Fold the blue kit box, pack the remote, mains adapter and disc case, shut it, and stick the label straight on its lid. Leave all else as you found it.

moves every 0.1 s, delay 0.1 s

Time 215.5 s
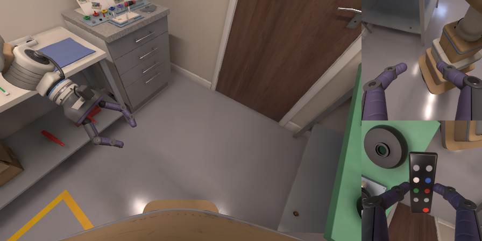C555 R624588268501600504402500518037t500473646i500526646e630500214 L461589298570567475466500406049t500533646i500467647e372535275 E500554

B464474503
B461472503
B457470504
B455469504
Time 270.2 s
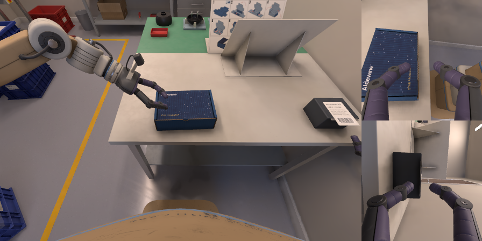C555 R656617314471500596500400500026t500478646i500521647e625583232 L485591330579561492504483402038t500528646i500473647e394547292 E500554

R491498526
R493498519500500500500t500506500i500495500
R496498511
R497498506t500506500i500495500
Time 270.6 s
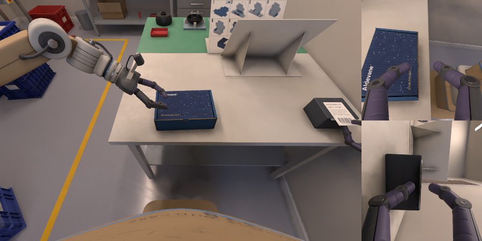C555 R653617322471499596500400499017t500483646i500517647e625583236 L485591330579561492504483402038t500528646i500473647e394547292 E500554

R498498502t500506500i500495500
Rt500506500i500495500
R499498499t500506500i500495500
Rt500506500i500495500
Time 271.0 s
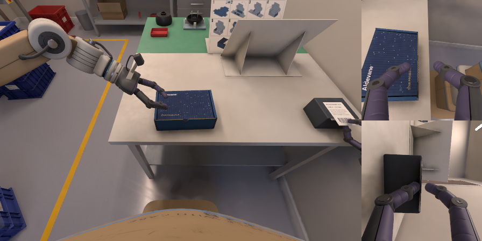C555 R653617323471500596500400500005t500490646i500512647e625583237 L485591330579561492504483402038t500528646i500473647e394547292 E500554

Rt500505500i500495500
Ri500495500
Rt500504498i500494498
Rt500513493i500482490
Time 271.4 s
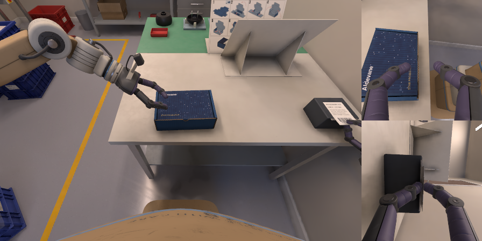C555 R653617323471500596500400500000t500494647i500509647e625583237 L485591330579561492504483402038t500528646i500473647e394547292 E500554

Rt500521488i500471482
R499498498t500523486i500468479
R499497494t500523486
R499495488
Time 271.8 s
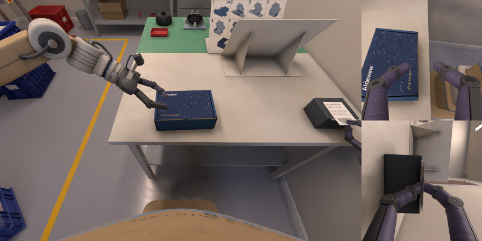C555 R653617323471500596500400500000t500496646i500507646e625583236 L485591330579561492504483402038t500528646i500473647e394547292 E500554

R499493479
R498491474t500521487
R498491474
R497491475
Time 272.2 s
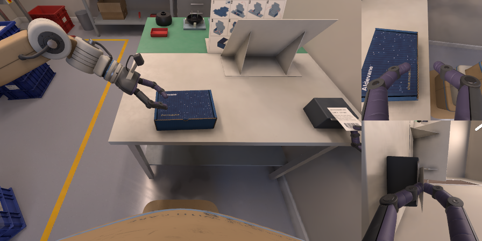C555 R653614314472500596500400500000t500496645i500507646e627580228 L485591330579561492504483402038t500528646i500473647e394547292 E500554

R497491474
R497491474
R498491474
R498491476
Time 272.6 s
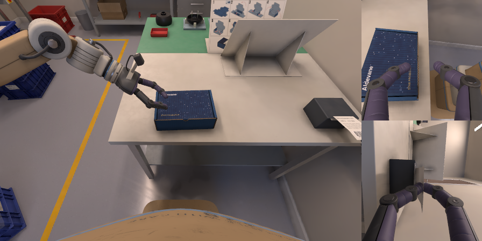C555 R653612303472500596500400500000t500496645i500507646e629576219 L485591330579561492504483402038t500528646i500473647e394547292 E500554

R498494485
hold
R498498499
hold
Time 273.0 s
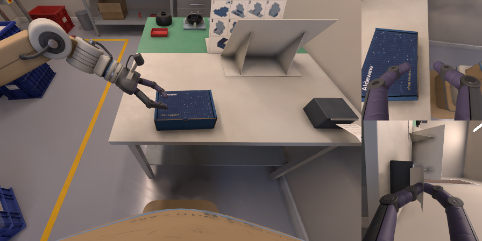C555 R653611300471500596500400500000t500496645i500507646e629575217 L485591330579561492504483402038t500528646i500473647e394547292 E500554

R495497500502501500500
R479492505507504501500
R462487510512508503500e505485487
R452485512512511505500e503487483
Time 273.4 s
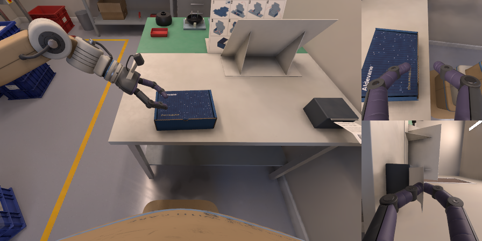C555 R645608302477490597502400490000t500496645i500507646e631572214 L485591330579561492504483402038t500528646i500473647e393547292 E500554

R451485512510512505500
R451487512507511505500
R450488513505510505500
R449489513503508504500
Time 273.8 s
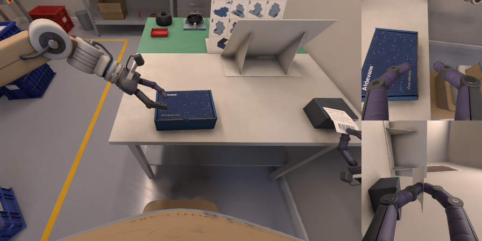C555 R625603308496478598507403479000t500496645i500507646e630572211 L485591330579561492504483402038t500528646i500473647e394547292 E500554

R449489513502507504500
R450490512500505504500
R450491513498504504500
R449492513497503503500
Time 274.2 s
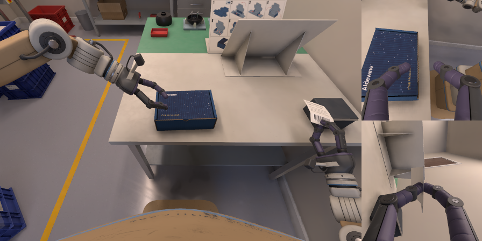C555 R605600314507479597511403478000t500496645i500507646e624581210 L485591330579561492504483402038t500528646i500473647e394547292 E500554

R449492513497501503500
R448492513496500502500
R449493513495499502500e475526512
R450494512495497501500
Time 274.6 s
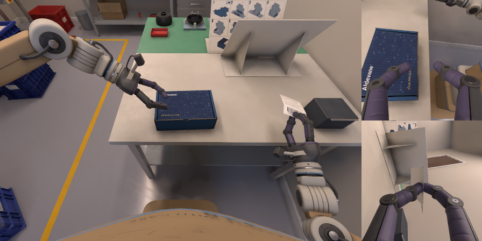C555 R581597320509486599514402484000t500496645i500507646e613593213 L485591330579561492504483402038t500528646i500473647e394547292 E500554

R451495512495496501500
R451495512495495500500
R450496512494494500500
R451496512494493499500
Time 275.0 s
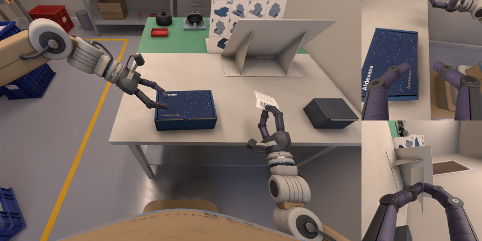C555 R563596325504492600515402492000t500496645i500507646e600602218 L485591330579561492504483402038t500528646i500473647e394547292 E500554

R452497512495492498500
R452497512496491498500
R452498511496490498500e479509523
R451498512496489497500e481507525
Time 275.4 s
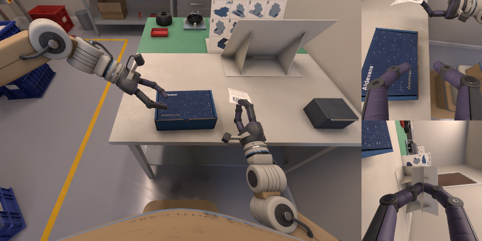C555 R542595331492499600513401500000t500496645i500507646e589607226 L485591330579561492504483402038t500528646i500473647e394547292 E500554

R452499512496489496500e482504525
R453498511497489495500
R454499511498488495500
R453500512499487494500
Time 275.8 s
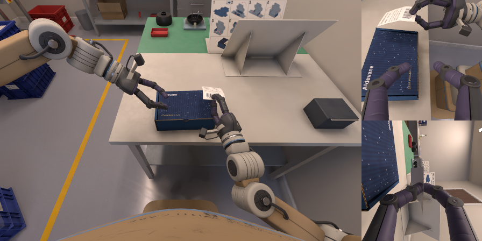C555 R519596337474504596505400506000t500496645i500507646e580609236 L485591330579561492504483402038t500528646i500473647e394547292 E500554

R456500511499488494500
R472499506499492497500
R491499501
R500499499500499500500
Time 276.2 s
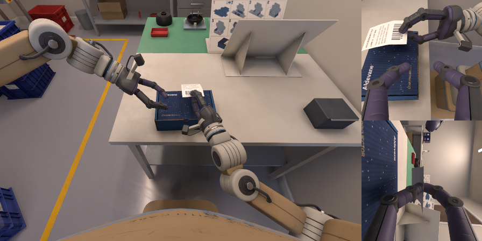C555 R509596339466506594500400507000t500496645i500507646e576608242 L485591330579561492504483402038t500528646i500473647e395547292 E500554

hold
R501499499 L502499502t500494500i500505500
R499503499498499500500 L508503515503500502500
R498509499496499500500 L515508529507500503500t500497500i500502500
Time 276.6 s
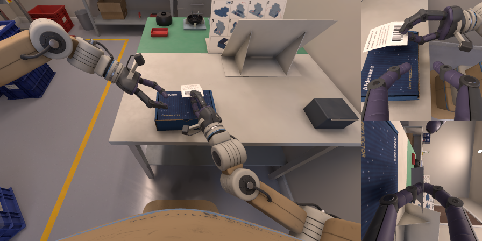C555 R508597339465508593499400508000t500496645i500507646e577608243 L487592335578562494504485401029t500523646i500477647e397547293 E500554

R499514499495500500500 L518511536508500504500t500493498i500510498
R501515499495500500500 L516512537508500505500t500499500i500502500
R501513498496500500500 L516512538508500505500
R501512497495500500500 L518513536508500504500
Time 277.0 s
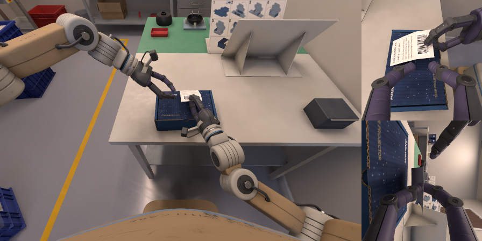C555 R508604339465514593499401515000t500496645i500507646e576608242 L493598351575567499503496400024t500521646i500480646e414543300 E500554

R500510496488500500500 L528520522506500503500t500501500
R500509495479500499500e495499512 L537527509i500499500
R500508495473500499500 L528528501
R500507496474500499500 L511523499
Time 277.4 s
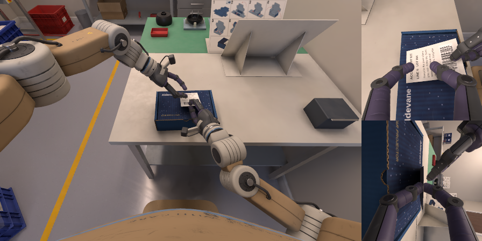C555 R508609337465541584499410544000t500496645i500507646e574608245 L504609355573568501503499400026t500522646i500479646e434545300 E500554

R499503497482500499500 L501519498
R499500499493499497500t500516491i500475485 L499514498501499500500
R498496501495494489500t500506497i500491496 L500508498
R496492502493489480500t500499500i500501500
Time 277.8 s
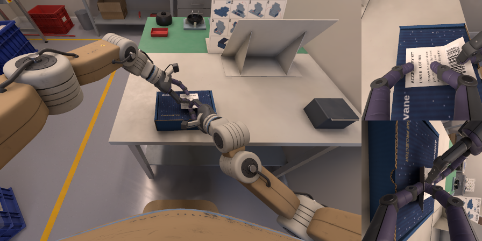C555 R508610338466554577491417555000t500496645i500507646e571606251 L505613355574567502503500400027t500522646i500479646e437548300 E500554

R495492504490490482500t500497500i500503500 Lt500499500
R495494504487495489500t500500499i500501500
R495497503484499492500t500499500i500502500 Lt500497499i500504499
R495498502484500493500t500494500i500506500 Lt500493498i500511497
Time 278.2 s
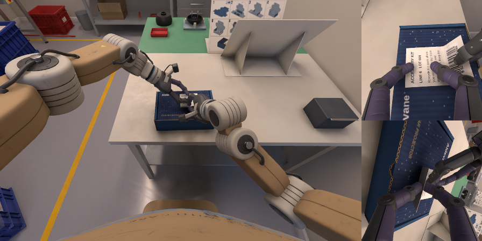C555 R507609340474575561470434569000t500493645i500510646e563602262 L505613356574568502503500400026t500522645i500480646e437549300 E500554

R494498499486499494500t500482500i500514500 Lt500488496i500518494
R495498496489499495500t500488500i500505500 Lt500487496i500518493
R496498492492500497500t500482499i500510500 Lt500502502i500491503
R498497487496500499500t500488499 Lt500508503
